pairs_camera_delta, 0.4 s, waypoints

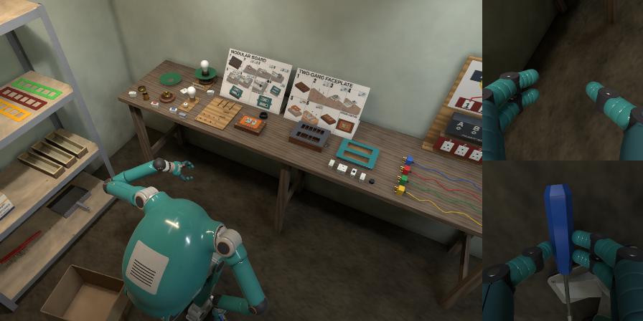R -118 899 1974, 0 67 74, -85 39 -36, 19, tips 0 -18 146, 12 18 147, -12 18 147. L -308 72 2089, 63 21 74, 5 95 -31, 50, tips 0 34 145, 12 -33 146, -12 -33 147. Base. Camera 2171, 0 -68 -73

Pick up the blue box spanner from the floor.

R: position x=+15 y=+1 z=+0 rotation rx=+0.0 ry=-3.9 rz=-4.1 grip=-15 thumb thumb_x=+0 thumb_y=+7 thumb_z=-2 index index_x=+0 index_y=-6 index_z=-1 middle middle_x=+0 middle_y=-3 middle_z=-2 | L: position x=+0 y=+0 z=+0 rotation rx=+0.1 ry=+0.2 rz=+0.3 grip=-1 thumb thumb_x=+0 thumb_y=-1 thumb_z=+0 index index_x=+0 index_y=+0 index_z=+0 middle middle_x=+0 middle_y=+0 middle_z=+0 | base forward=+0 left=+0 turn_left=+0.0
